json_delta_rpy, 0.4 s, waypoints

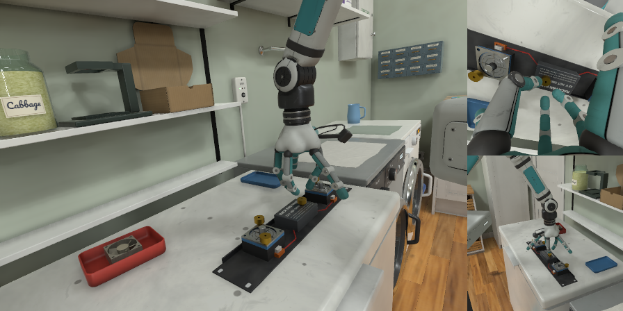R 487 177 79, 0 0 -100, 8 100 0, 27, tips 0 -22 146, 112 -36 129, 13 17 146, -13 17 147, -113 -37 129. Base. Camera -27 470 313, 94 -25 -24, -29 -95 -11

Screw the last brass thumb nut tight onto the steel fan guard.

{"arm": {"position": {"x": -2.6, "y": -0.5, "z": -17.9}, "rotation": {"roll": 0.0, "pitch": 0.0, "yaw": -0.2}, "thumb": {"thumb_x": 0.0, "thumb_y": -0.1, "thumb_z": 0.0}, "index": {"index_x": 0.3, "index_y": -0.1, "index_z": -0.3}, "middle": {"middle_x": 0.1, "middle_y": 0.2, "middle_z": 0.0}, "ring": {"ring_x": 0.1, "ring_y": -0.1, "ring_z": 0.0}, "little": {"little_x": -0.9, "little_y": -0.1, "little_z": -0.8}}}
